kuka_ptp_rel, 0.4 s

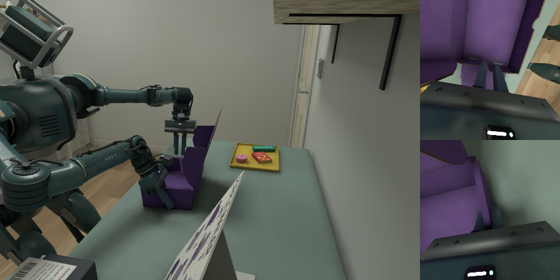R joints 79 31 -89 104 51 -78 73, 527 -81 21, 50 4 -86, 8 -100 0, 9. L joints 82 40 -73 94 92 -91 -32, 491 141 99, 1 -23 -97, -100 -7 1, 15. Torso joints 314. Base. Camera 789 -811 523, -18 92 -35, 98 19 2

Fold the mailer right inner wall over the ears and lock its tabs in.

R: GRIP(7.4)
L: PTP_REL {A1 -0.02, A2 -0.22, A3 -0.03, A4 -0.64, A5 -0.09, A6 0.01, A7 -0.43}
